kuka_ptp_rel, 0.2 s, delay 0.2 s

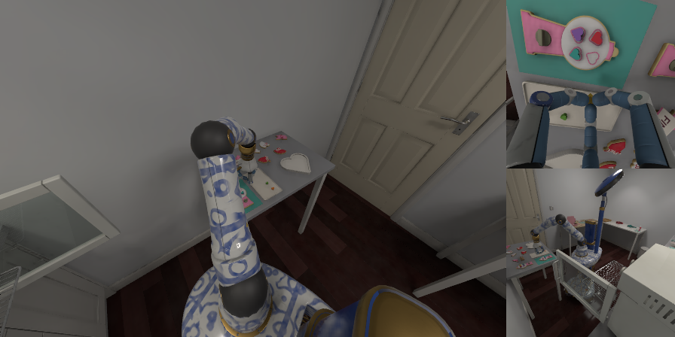R joints 36 36 -30 96 22 54 -32, 323 -416 49, 1 -1 -100, 74 -67 1, 7, tips 0 -12 133, 10 6 133, -10 6 133. Torso joints 497. Base. Head -58 43. Camera -16 80 678, 39 -63 -68, -85 -53 0

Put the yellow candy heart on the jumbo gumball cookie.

PTP_REL {A1 1.44, A2 -1.93, A3 4.06, A4 2.06, A5 -3.06, A6 -0.98, A7 -13.09}
GRIP(0.0)
